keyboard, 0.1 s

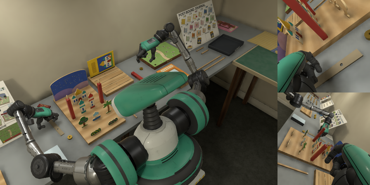R 29 732 1032, -23 97 -11, -87 -25 -43, 39, tips 15 9 116, 15 84 117, 6 43 74, -10 40 66, -21 39 60. L -493 974 787, 0 100 0, -74 0 -67, 28, tips 17 -17 108, 16 -76 108, 6 -43 75, -10 -40 66, -21 -39 60. Base. Camera 992, 0 68 73, 100 0 0

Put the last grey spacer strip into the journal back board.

L> d3 f1 w1 x9 thumb 0 -7 -2 index 1 10 -4 middle 0 0 -1 little 0 0 -1
